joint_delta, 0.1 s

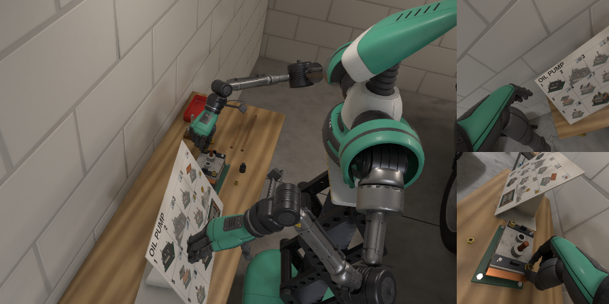R joints 36 46 -44 98 74 -62 -32, 472 -147 87, 0 0 -100, 44 90 0, 1, tips 15 34 124, 16 57 124, 7 44 70, -10 40 63, -21 40 56. L joints 2 57 41 118 66 -101 4, 372 465 342, 0 0 -100, -100 0 0, 96, tips 15 12 123, 21 -106 124, 4 -106 125, -13 -107 122, -28 -104 102. Torso joints 370. Base. Camera 390 1023 1132, 0 -74 -67, -99 -9 11

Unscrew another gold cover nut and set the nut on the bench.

R578436473362639355177499t501517494i502487495m500500498r500500499l500500498 L500501499499500501500500
